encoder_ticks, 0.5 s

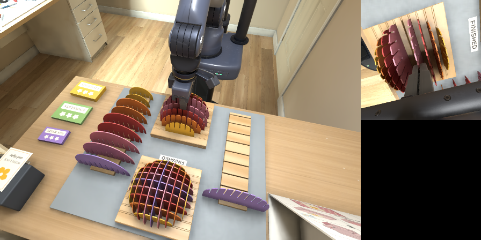R joints 0 31 97 0 52 -91, 469 -1 971, 0 1 -100, 100 0 0, 1. Torso joints 542. Base. Camera 879 85 1441, -59 -14 -80, -25 97 2
2052,2401,3148,2054,2644,1013,1,542,0,0,2048

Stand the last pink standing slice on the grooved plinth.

2049,2402,3153,2049,2635,1019,16,542,0,0,2048
